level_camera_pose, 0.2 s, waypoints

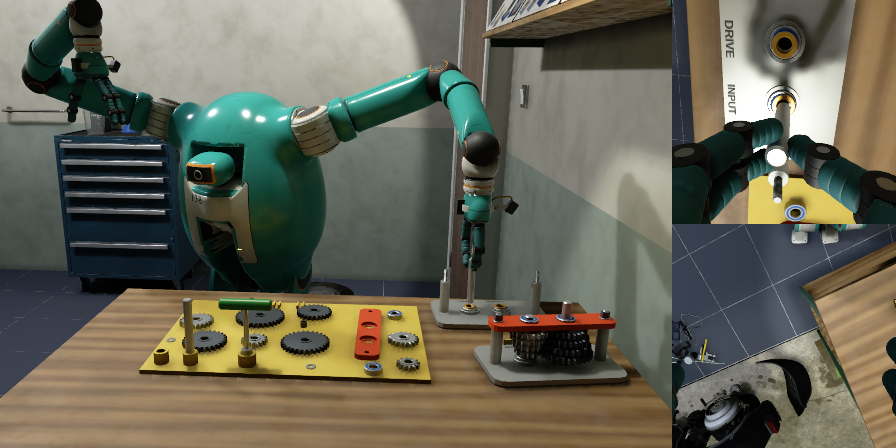R -562 106 1424, 0 100 0, 90 0 -44, 126, tips 0 -75 146, 12 74 147, -12 74 147. L 290 381 1202, 0 100 0, -2 0 -100, 4, tips 0 10 146, 12 -9 146, -12 -12 147. Base. Camera 507, 0 24 97, 100 -1 0
R359526606500600500590500456126t500500500i500500500m500500500 L572595550500600500498500400004t500500500i500500500m500500500 B500500500

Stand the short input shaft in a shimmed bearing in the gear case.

L572597550500600500498500400000t500495498i500503499m500506498
